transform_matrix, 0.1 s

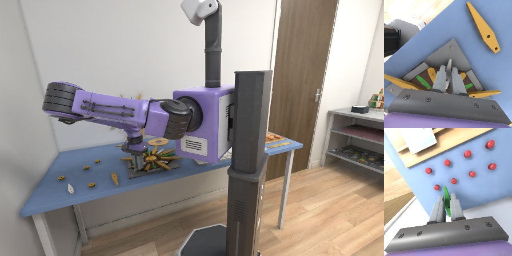R 139 -824 44, 1 0 -100, 73 68 0, 16. L 374 136 30, 1 -1 -100, 99 14 0, 15. Base. Camera -257 673 455, 50 -82 -29, -86 -51 -2
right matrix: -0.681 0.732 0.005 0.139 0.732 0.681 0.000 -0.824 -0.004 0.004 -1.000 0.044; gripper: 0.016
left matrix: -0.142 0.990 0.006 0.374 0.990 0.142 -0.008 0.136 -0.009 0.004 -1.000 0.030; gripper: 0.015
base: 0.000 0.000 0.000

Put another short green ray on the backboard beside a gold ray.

right matrix: -0.681 0.732 0.003 0.140 0.732 0.681 0.001 -0.824 -0.002 0.003 -1.000 0.047; gripper: 0.000
left matrix: -0.142 0.990 0.001 0.374 0.990 0.142 -0.005 0.137 -0.005 0.000 -1.000 0.028; gripper: 0.000
